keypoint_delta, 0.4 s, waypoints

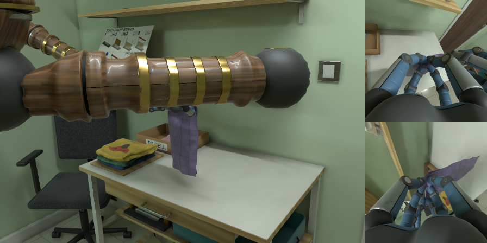R 15 258 1104, 33 52 79, -86 52 2, 3, tips 0 -11 178, 13 2 178, 0 11 178, -10 -1 178. L -62 257 1161, 82 47 32, 54 -82 -20, 2, tips 0 11 177, 11 3 176, -3 -11 176, -12 -1 176. Base. Camera 617, -1 28 96, 100 4 0

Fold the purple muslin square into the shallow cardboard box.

R500500500497502500504498499t500522485i469499477m501467476r531502477 L500500500497504501502496499t500481487i473497480m503528479r527501481 B500500500
